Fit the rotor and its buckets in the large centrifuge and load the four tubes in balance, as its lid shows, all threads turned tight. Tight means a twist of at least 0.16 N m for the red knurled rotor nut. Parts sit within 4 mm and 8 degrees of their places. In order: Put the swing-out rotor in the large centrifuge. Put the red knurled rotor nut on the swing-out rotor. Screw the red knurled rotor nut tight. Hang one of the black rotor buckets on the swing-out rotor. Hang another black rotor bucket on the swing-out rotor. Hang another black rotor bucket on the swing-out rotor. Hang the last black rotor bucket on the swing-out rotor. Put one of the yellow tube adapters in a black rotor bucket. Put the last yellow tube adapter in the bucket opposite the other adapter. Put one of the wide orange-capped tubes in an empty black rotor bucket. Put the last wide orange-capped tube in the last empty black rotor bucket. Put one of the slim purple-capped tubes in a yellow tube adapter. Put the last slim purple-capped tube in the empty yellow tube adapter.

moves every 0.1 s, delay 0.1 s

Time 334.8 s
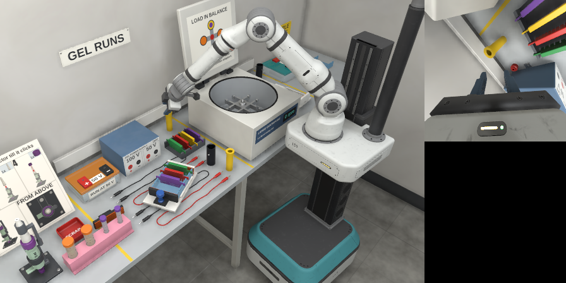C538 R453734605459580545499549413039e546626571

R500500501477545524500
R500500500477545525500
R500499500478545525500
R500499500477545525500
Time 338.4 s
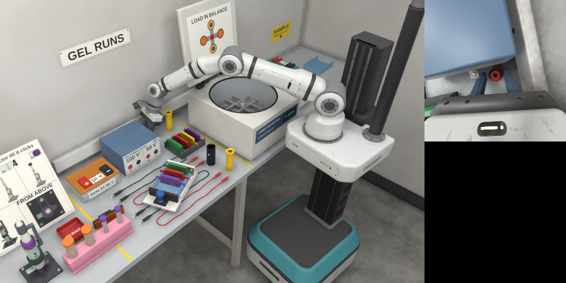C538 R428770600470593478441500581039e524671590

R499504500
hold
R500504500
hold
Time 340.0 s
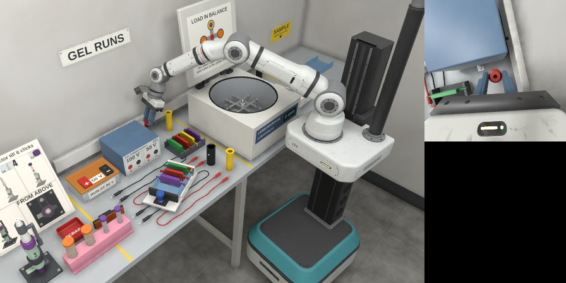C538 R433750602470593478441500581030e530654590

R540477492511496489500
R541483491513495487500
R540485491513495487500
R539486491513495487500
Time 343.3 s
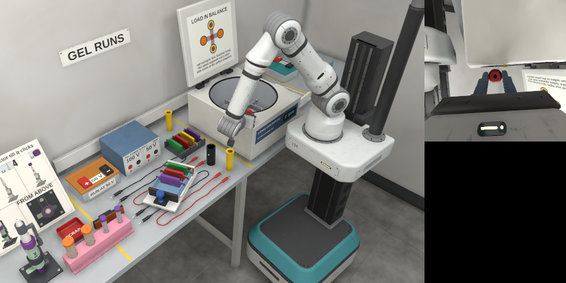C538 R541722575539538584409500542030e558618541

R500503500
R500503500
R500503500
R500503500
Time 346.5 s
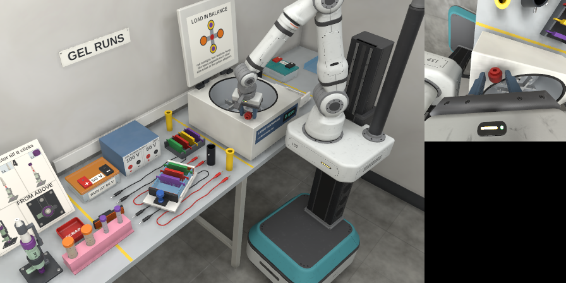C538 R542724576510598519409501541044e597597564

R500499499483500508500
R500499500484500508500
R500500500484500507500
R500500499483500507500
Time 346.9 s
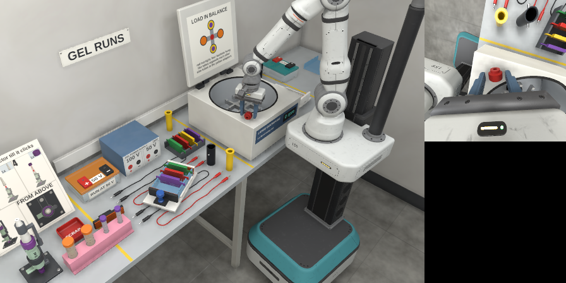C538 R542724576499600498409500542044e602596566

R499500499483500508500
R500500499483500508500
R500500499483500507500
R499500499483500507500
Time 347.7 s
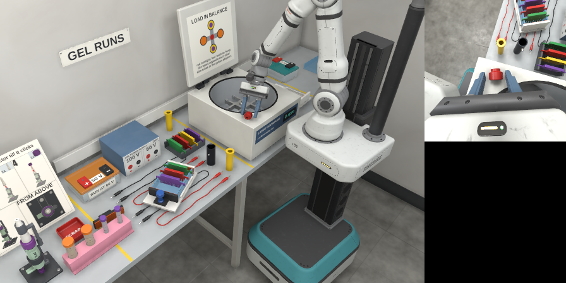C538 R541724575477584450409500542044e599597575

R499499499486500507500
R500499499489500505500
R500500499494500503500
hold
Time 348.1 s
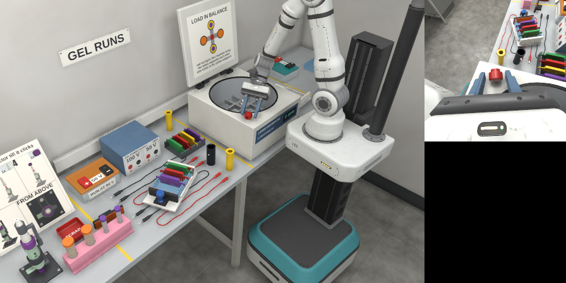C538 R541724575470570435409500542044e593600585

R500500500
hold
hold
R500501500
R500502500500499500460
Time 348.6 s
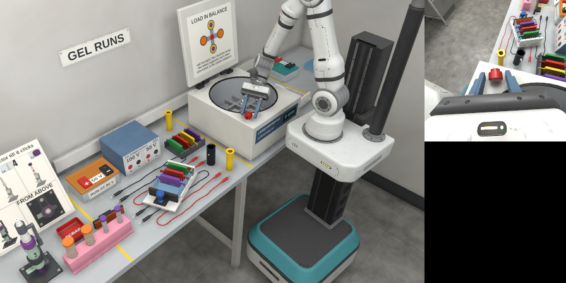C538 R541724575470570435409499542044e592601586

R500502500500499500460
R500501501500500500460
R500500500500500500464
hold
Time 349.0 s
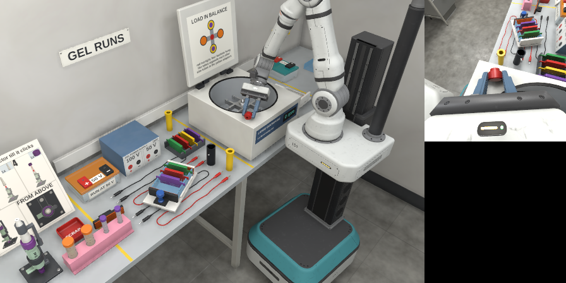C538 R541725575470570435409499541030e591601586

hold
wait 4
R500496500500500499500
R500493500502500498500
R500494501508500496500
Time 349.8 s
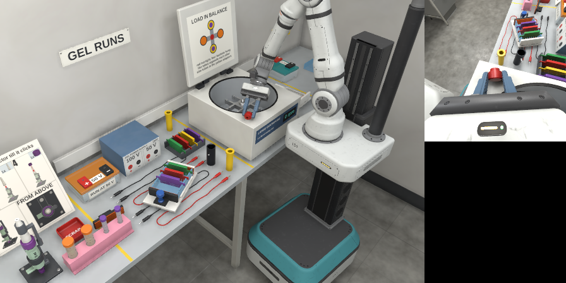C538 R541724575471570435409500541030e593600585

R500497501514500494500
R500499500518500492500
R501499500518500492500
R501499501518500492500
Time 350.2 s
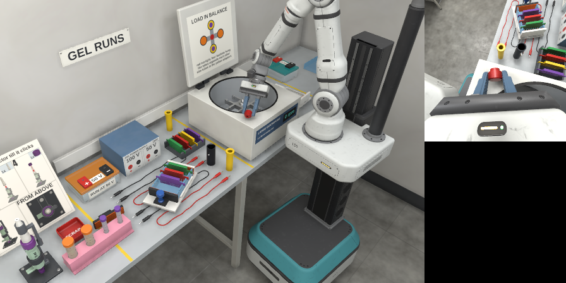C538 R541723575477583449409501541030e598598577

R500499502518500492500
R499499502518500492500
R500499501518500493500
R501499500518500493500
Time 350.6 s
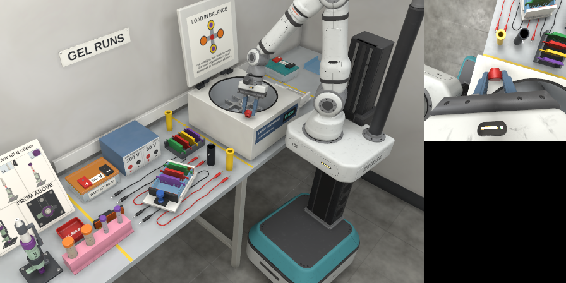C538 R541722576488595473409501541030e604596569

R501499500518500492500
R500499501517500492500
R500500502517500492500
R500500502518500492500
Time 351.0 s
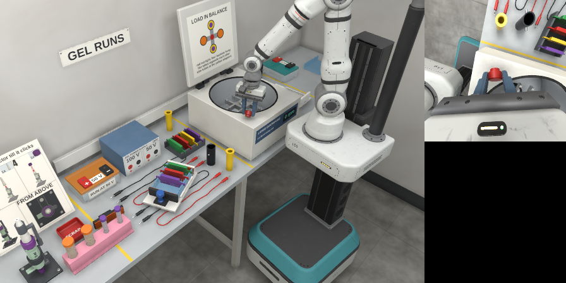C538 R542722576499600499409500541030e605596566

R500499501519500492500
R500499501518500492500
R500500501518501492500
R500500501518501492500
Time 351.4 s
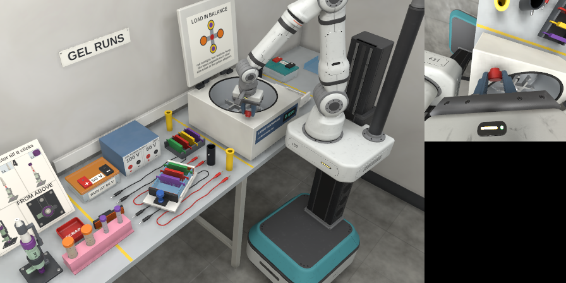C538 R542722576511596525409500541030e598597563

R500500501518500492500
R501500501518500492500
R501500501517500492500
R500500500515500494500
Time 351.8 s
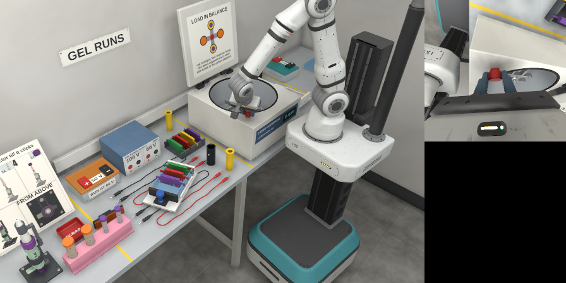C538 R542722577523584550409500542030e586600558

R500500500512500495500
R500500501507500497500
hold
hold
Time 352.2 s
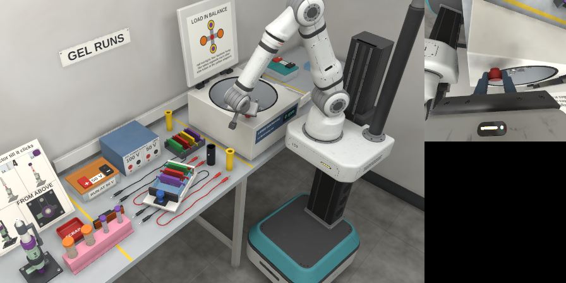C538 R542722577529572563409499542030e577604553

hold
hold
R500502500
R501504500
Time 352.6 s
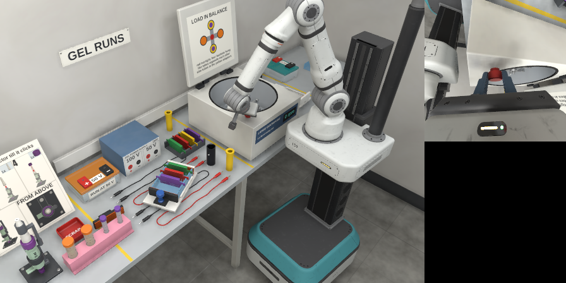C538 R542722577528572563409499542030e577604553

R501504500
R500503500
R500502500
R500502500
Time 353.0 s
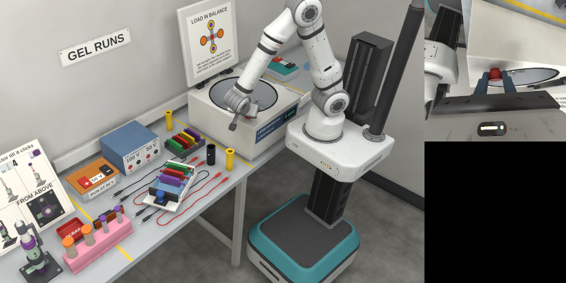C538 R542724577528572563409499542030e576605553

R500503500
R500503500
R500503500
R500503500
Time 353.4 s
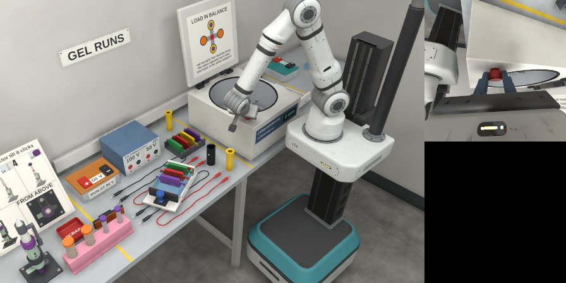C538 R542725577529572564409499542030e574605552

R500500500
hold
hold
hold
hold
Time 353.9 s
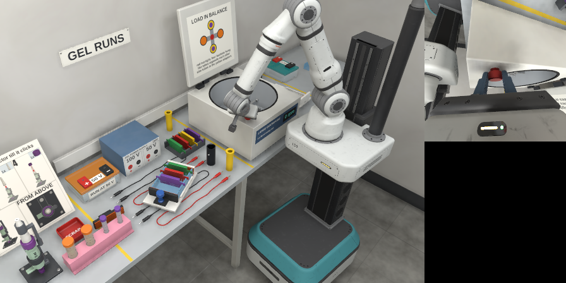C538 R542725577528572563409499542030e575605552

hold
R501500500500500500514
hold
R500500500
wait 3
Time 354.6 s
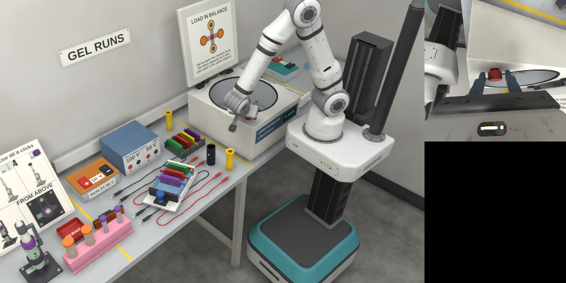C538 R542725577528572564409499542044e575605552

R500499500497500501500
R500499499493500502500
R500499499488500504500
R500499499484500507500
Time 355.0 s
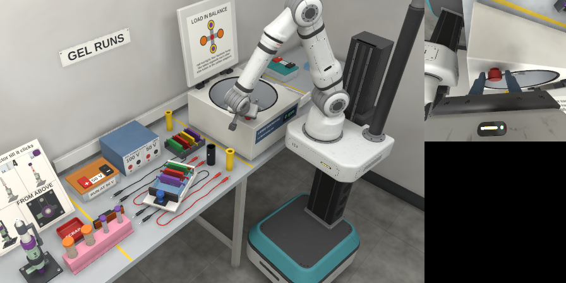C538 R542725576527577558409500542044e579603555

R500499499483500508500
R500499499482500508500
R499499499482500508500
R499499500482500508500
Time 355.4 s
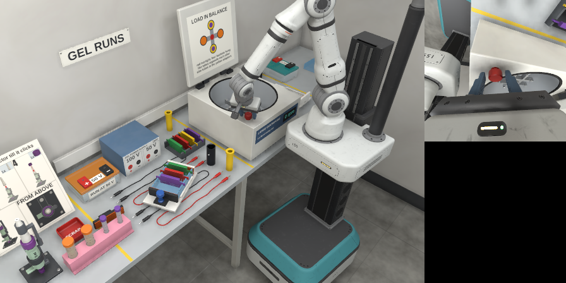C538 R542724576518590540409500541044e589599560

R500500500482500508500
R500501499482500508500
R500501499484500508500
R500501500487500506500
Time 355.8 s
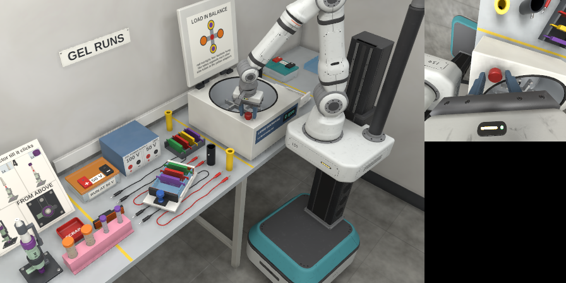C538 R542725576505599511409500541044e600596565

R500500500491500504500
hold
hold
R500500500500500500500
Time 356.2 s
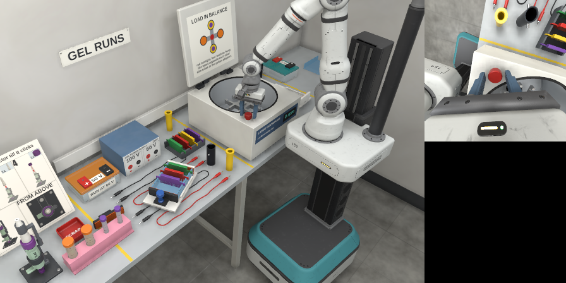C538 R542725576500600500409500541044e602596566

hold
R500500500
R500500500500500500460
R500501501500500500460
R500501501500500500460
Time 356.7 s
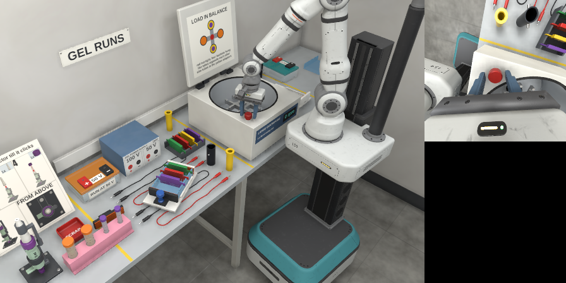C538 R541725576500600500409500541044e602596566

R500500500500500500460
R500500500500500500466
hold
hold
hold
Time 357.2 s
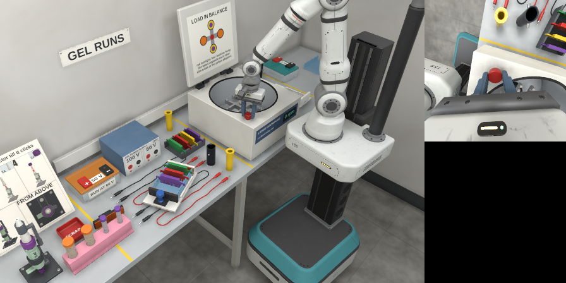C538 R542725576500600500409500541030e601596566

hold
R500494501
R500489504
R500488516500498500500
R499490529500495500500
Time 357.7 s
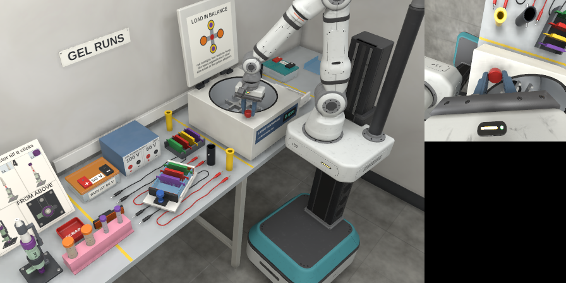C538 R542722578500600500409500541030e604596566

R499494542500492500500
R499499549500489500500
R499503551500488500500
R499506552501488500500
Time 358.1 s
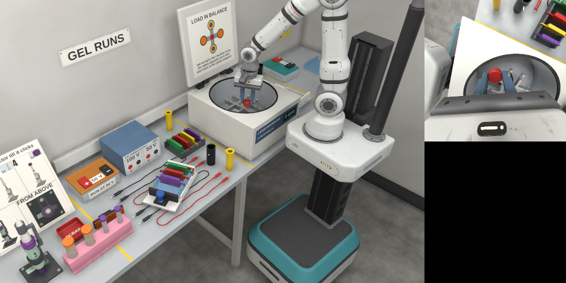C538 R541720596500600499404500529030e603596569

R499509551501488500500
R499512549501488500500
R499515542501490500500
R499517533501493499500
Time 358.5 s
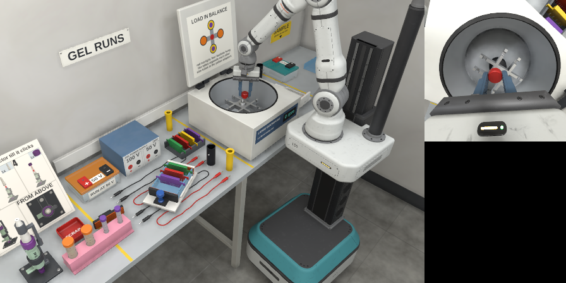C538 R541725617500600499401500512030e595599579

R499515521501496499500
R500512511500498500500
R500507504
hold
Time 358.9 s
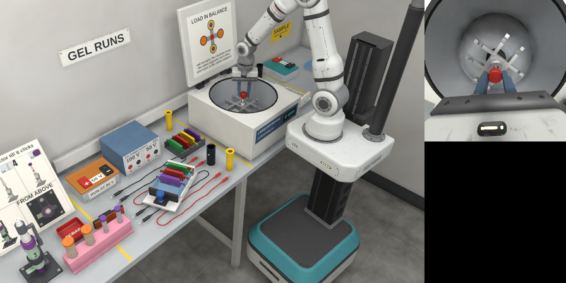C538 R541731625500600499400500506030e589602587

hold
hold
hold
R499501499
R499503498501500500500
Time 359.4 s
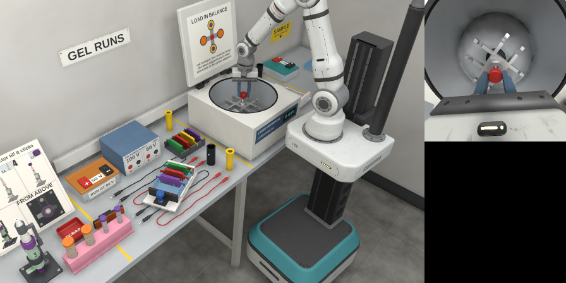C538 R541731625500600500400500506030e588602587

R499505499
R499506500
R500506501
R500505500
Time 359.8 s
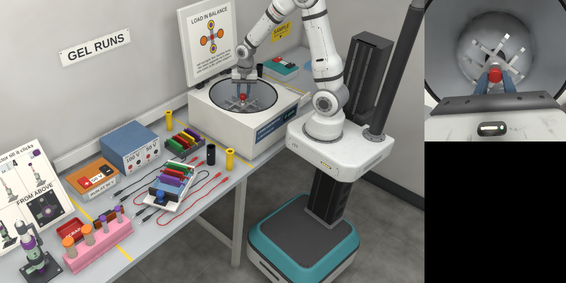C538 R540733625500600500400500506030e587603588

R500505500
R501506500
R500507500
R500500500
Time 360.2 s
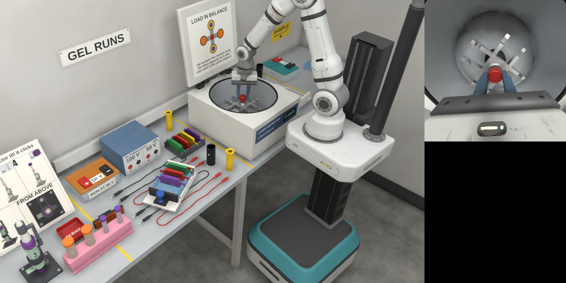C538 R540734625500600501400500506030e586603589

hold
hold
hold
hold
hold
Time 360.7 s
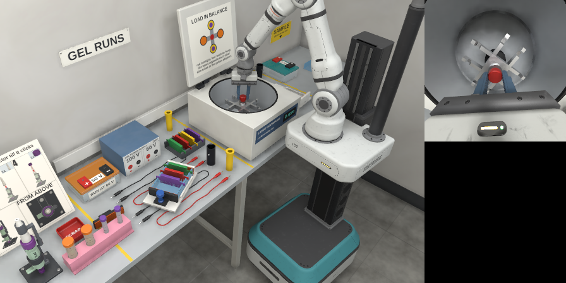C538 R540734625500600500400500506030e586603589

hold
R500500500500514500500
R500500500500533500500
R500501500500545500500
R500501500500548501500
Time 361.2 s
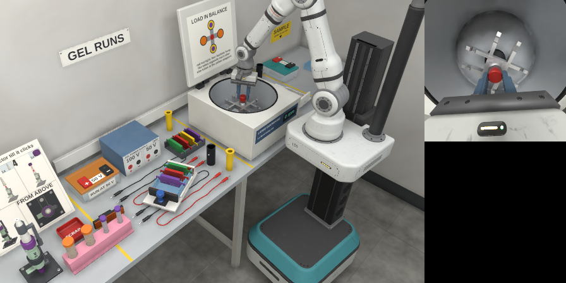C538 R540734625500600500407500537030e586603589

R500501500500548501500
R500500500500548500500
R500500501500549500500
R500500501501549501500
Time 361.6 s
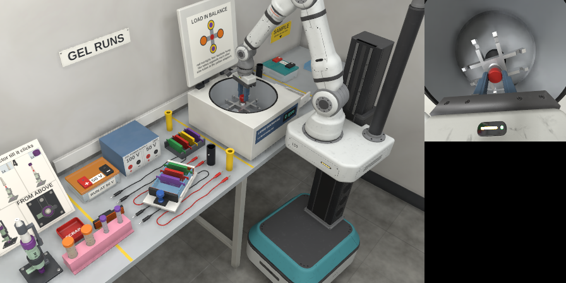C538 R540734625500600500454500589030e586603589

R499500501501548500500
R499500501501548500500
R499500501501548500500
R499500502501534500500
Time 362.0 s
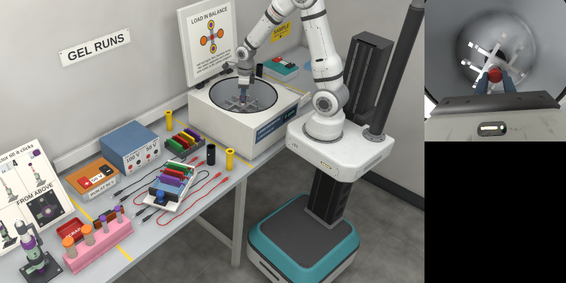C538 R540734625500600500533500595030e586603589

R500500502501515500500
hold
hold
R500500500500500500500
hold
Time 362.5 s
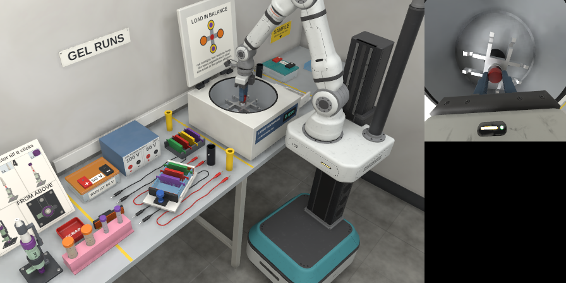C538 R540734624500600500545500589030e586603589

hold
hold
R500500501500499500510
R500500500500500500508
R500500500500500500500
